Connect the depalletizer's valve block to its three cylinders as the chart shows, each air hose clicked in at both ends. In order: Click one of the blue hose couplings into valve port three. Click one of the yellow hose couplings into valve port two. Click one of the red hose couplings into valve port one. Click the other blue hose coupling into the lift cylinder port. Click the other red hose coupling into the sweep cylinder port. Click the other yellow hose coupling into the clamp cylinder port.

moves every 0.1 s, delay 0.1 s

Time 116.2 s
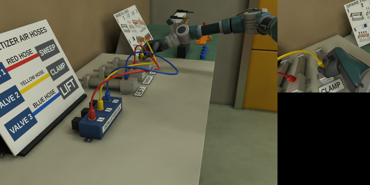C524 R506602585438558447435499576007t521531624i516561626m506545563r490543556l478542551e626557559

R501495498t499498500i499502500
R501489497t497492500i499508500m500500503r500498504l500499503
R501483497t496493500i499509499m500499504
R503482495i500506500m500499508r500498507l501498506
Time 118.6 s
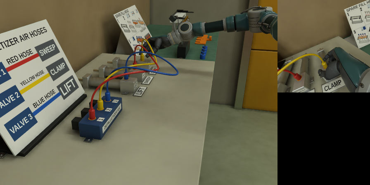C524 R508597582436557448435497576018t515524624i515570626m507543574r490540566l479539560e630555559

hold
R503506498t500497500i498499499
R506498503t500492500i497506500
R511490509t500487500i497514500
R520484517t500485500i497519499
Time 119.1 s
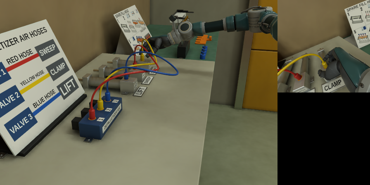C524 R509596583438558447435498576025t515519624i514574625m507543574r490540566l479539560e631555559

R528480518i500513499
R538481512i502505500
R545480504i503499501
R549478499
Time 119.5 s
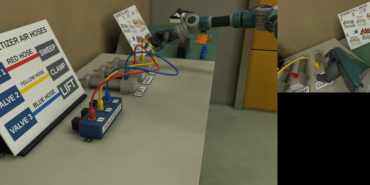C524 R523589589438558448435499576045t515506624i514589625m506543574r490540566l479539560e644552557

R549474497
R547470495e540496488
R544467495e537499485
R542466496
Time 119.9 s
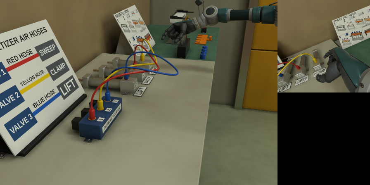C524 R545576588437558448435499576045t515505624i515588626m506543574r490540566l479539560e662550551

R540465496
R536468496
R531473496
R523479497
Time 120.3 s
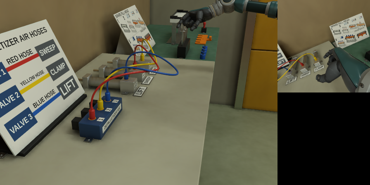C524 R559564587438558448435499576045t515505624i515588626m506543574r490540566l479539560e673548545

R517484498
R509491498
hold
hold
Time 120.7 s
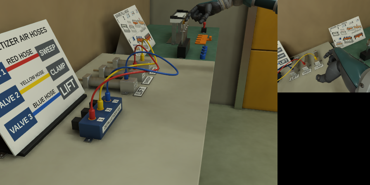C524 R566559587438558448435499576045t515505624i515588626m506543574r490540566l479539560e675548543

hold
hold
hold
R499500499
hold
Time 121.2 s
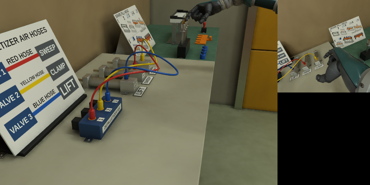C524 R565559587438558448435499576045t515505624i515588626m506543574r490540566l479539560e675548543

hold
hold
hold
hold
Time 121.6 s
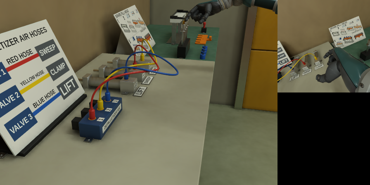C524 R565559587438558448435499576045t515505624i515588626m506543574r490540566l479539560e675548543

hold
hold
hold
hold
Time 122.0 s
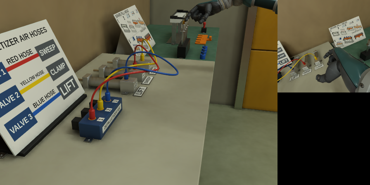C524 R565559587438558448435499576045t515505624i515588626m506543574r490540566l479539560e675548543

done
